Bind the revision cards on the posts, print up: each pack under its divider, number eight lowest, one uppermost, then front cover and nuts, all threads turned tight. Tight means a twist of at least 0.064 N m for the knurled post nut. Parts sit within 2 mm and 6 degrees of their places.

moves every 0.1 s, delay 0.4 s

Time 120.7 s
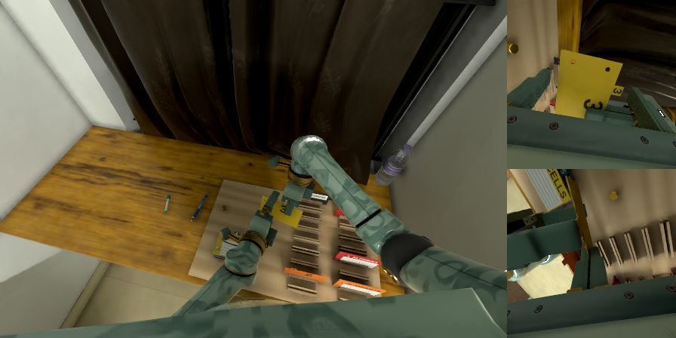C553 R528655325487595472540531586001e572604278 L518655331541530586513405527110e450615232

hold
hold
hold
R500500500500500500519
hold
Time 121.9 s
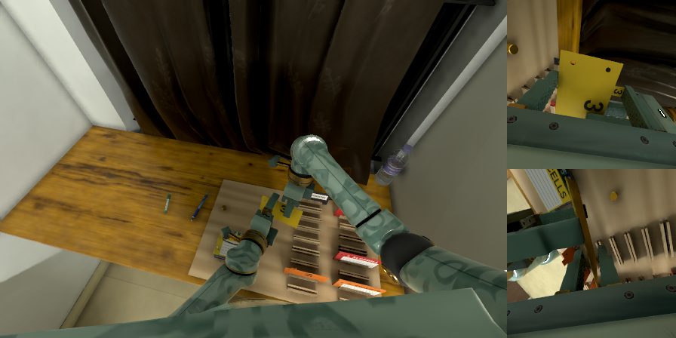C553 R528655325487595472540531586020e572604278 L518655331540531586513405528090e450615232

R526492485503498499500 L485512492483498506500
R532505475504497498500 L484513491482498506500
R537514467505496498500e529510458 L484513491482497506500
R539516465506496498500e527509451 L485513490481497506500
R539517464506496498500 L484512490481497506500
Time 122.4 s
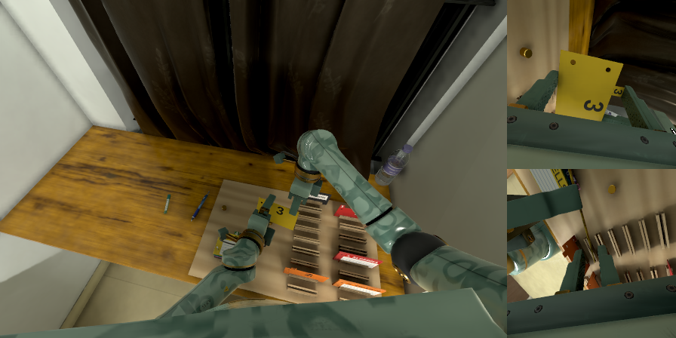C553 R533649324487595473539530587020e578603278 L514657330537542583516409538090e445615234

R539517465506495497500 L484512490482497506500
R539517465506495497500 L484512490482497506500
R539517465506496498500 L484511491482497506500
R539517465506496498500e524485450 L484511490482497506500
R538517465506496497500 L484511489482497506500
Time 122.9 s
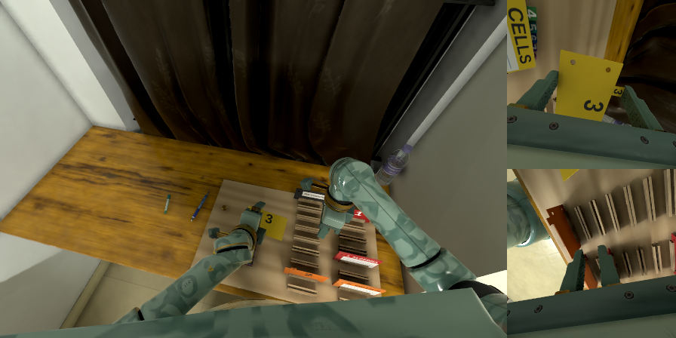C553 R554656306492598483534518592020e597606250 L505665324526573563523432569090e439614239

R536516466506496497500 L483510489481497506500
R534514469505496498500 L483510490481497506500
R526510477504497499500 L484510490482497506500
R516507486503498499500 L483510489483497507500
R507503493 L485509491484497506500
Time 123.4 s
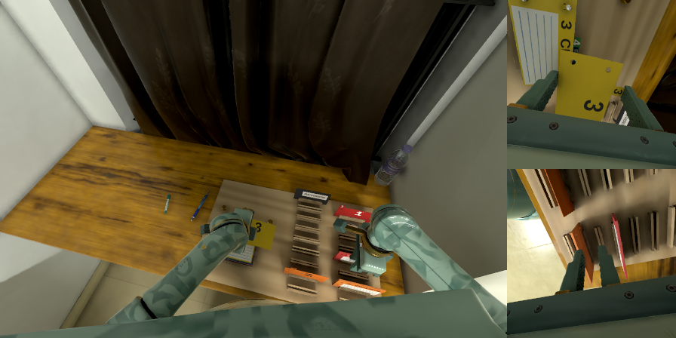C553 R575665287498600494527506596020e611597225 L496672319514592536525461589090e443614243

R502501497 L488509493487498505500
L492507495492499503500
L496504498496499501500
L499502499
hold
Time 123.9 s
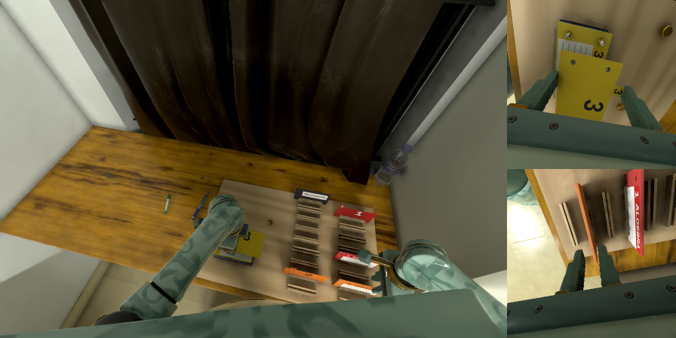C553 R585669279500600500523500597020e615591217 L488676314504600508523491597090e448612248

hold
R500503500 L496500500
R500508500e494506499 L492501500501501501500
R499517500 L490501501
R500524500 L491501501
